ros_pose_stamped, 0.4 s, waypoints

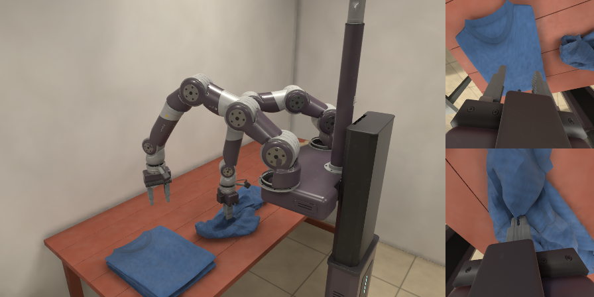R 361 62 876, 0 0 -100, 93 -36 0, 3. L 494 315 1030, -1 0 -100, -52 -85 0, 50. Base. Camera -387 1059 1690, 57 -73 -38, -80 -61 -2
right_pose: {position: {x: 0.3606, y: 0.0623, z: 0.8758}, orientation: {x: -0.825, y: -0.565, z: 0.001, w: 0.002}}
right_gripper: {position: 0.0029}
left_pose: {position: {x: 0.4936, y: 0.3151, z: 1.0299}, orientation: {x: 0.963, y: -0.270, z: -0.003, w: 0.002}}
left_gripper: {position: 0.0501}
base: {forward: 0.0000, left: 0.0000, turn_left: 0.000}

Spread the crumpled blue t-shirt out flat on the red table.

right_pose: {position: {x: 0.3305, y: 0.0535, z: 0.9216}, orientation: {x: -0.845, y: -0.534, z: 0.001, w: 0.001}}
right_gripper: {position: 0.0000}
left_pose: {position: {x: 0.4922, y: 0.2865, z: 1.0305}, orientation: {x: 0.937, y: -0.349, z: 0.000, w: 0.005}}
left_gripper: {position: 0.0502}
